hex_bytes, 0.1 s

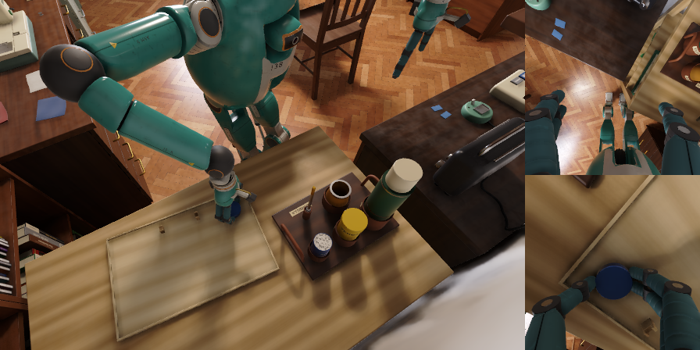R -111 719 341, 1 100 -1, -36 -1 -93, 44, tips 0 -30 145, 12 30 146, -12 32 146. L 375 451 647, 0 100 0, -61 -1 -79, 126, tips 0 75 145, 12 -74 147, -12 -74 147. Base. Camera 742, -3 84 53, 100 3 0

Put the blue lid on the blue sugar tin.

8028017BB800800800C56800800800800800800800800800800800800800800800000800800800800800800800800800800800800
